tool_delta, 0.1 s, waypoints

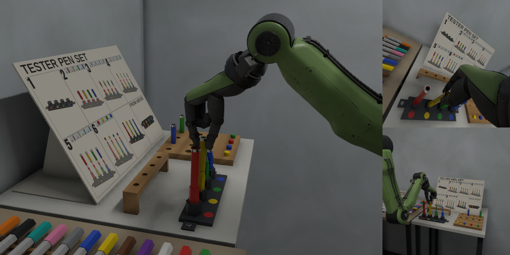R 28 225 607, -2 100 1, -83 -2 55, 2, tips 14 35 126, 17 58 127, 7 44 72, -10 41 64. Camera 1208, 1 31 95, 100 -3 0

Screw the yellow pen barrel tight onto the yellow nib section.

R500500500500500499498t503500500i498501500r500500499
